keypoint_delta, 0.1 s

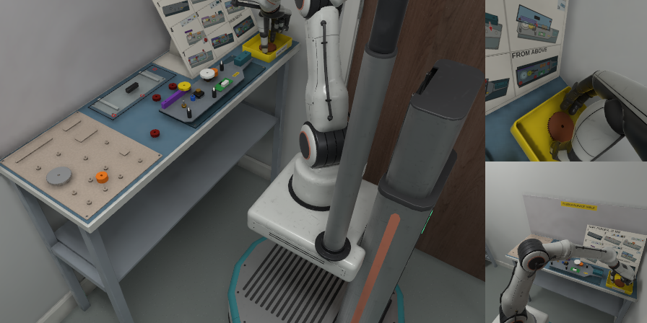R 90 852 1491, 0 100 1, 23 -1 97, 65, tips 20 23 176, 33 108 178, 8 110 178, -14 61 79, -31 59 72. Base. Camera 872, 0 70 71, 100 0 0

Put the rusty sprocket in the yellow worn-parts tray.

R500499500499500496501500504t500498500i500500500m500499500r500500500l501500500 B500500500
